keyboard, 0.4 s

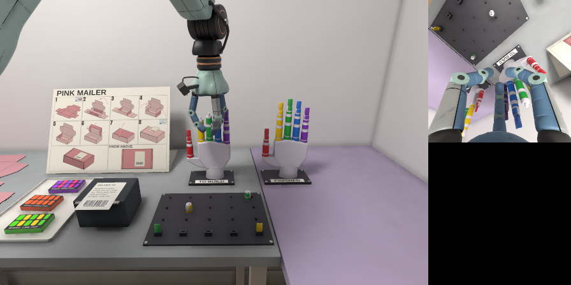R -14 205 644, 0 100 1, -33 -1 94, 26, tips 0 -21 146, 18 10 146, -18 10 147. Base. Camera 400, -1 36 93, 100 3 0

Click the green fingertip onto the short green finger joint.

> d49 f70 s28 e10 x1
